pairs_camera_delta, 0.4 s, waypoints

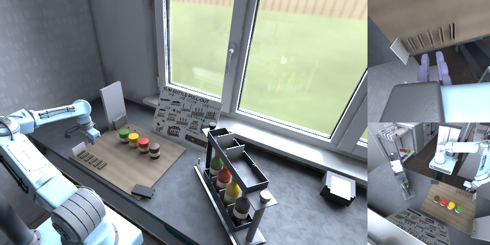R -483 95 1129, -1 82 58, 79 36 -49, 14. Base. Camera 886, 1 -81 -58

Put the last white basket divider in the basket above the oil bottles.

position x=-106 y=+7 z=+57 rotation rx=+0.7 ry=-4.6 rz=-2.8 | base forward=+0 left=+0 turn_left=+0.0
